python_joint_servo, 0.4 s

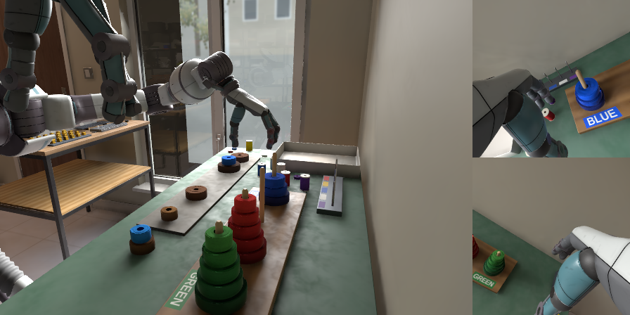R joints 136 46 -61 97 73 -100 45, 784 -229 1215, 0 0 -100, 100 0 0, 119, tips 21 -14 152, 30 130 154, 6 130 155. L joints 125 68 -73 104 68 -79 44, 790 419 1013, 1 0 -100, -99 -15 -1, 87, tips 22 -4 153, 30 -111 154, 5 -112 154. Torso joints 293. Base. Camera 1054 -469 1246, -32 90 -29, 94 33 -1
right.servo_j([2.367, 0.800, -1.066, 1.689, 1.266, -1.754, 0.779])
right.gripper.move(0.119)
right.move_thumb(0.021, -0.014, 0.152)
right.move_index(0.030, 0.130, 0.154)
right.move_middle(0.006, 0.130, 0.155)
left.servo_j([2.184, 1.189, -1.275, 1.808, 1.189, -1.373, 0.761])
left.gripper.move(0.087)
left.move_thumb(0.022, -0.004, 0.153)
left.move_index(0.030, -0.111, 0.154)
left.move_middle(0.005, -0.112, 0.154)
torso.move(0.293)
base.move(0.000, 0.000, 0.000)

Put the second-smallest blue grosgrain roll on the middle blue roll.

right.servo_j([2.368, 0.800, -1.067, 1.689, 1.266, -1.755, 0.779])
left.servo_j([2.107, 1.396, -1.255, 1.921, 1.206, -1.312, 0.753])
left.move_middle(0.005, -0.111, 0.154)
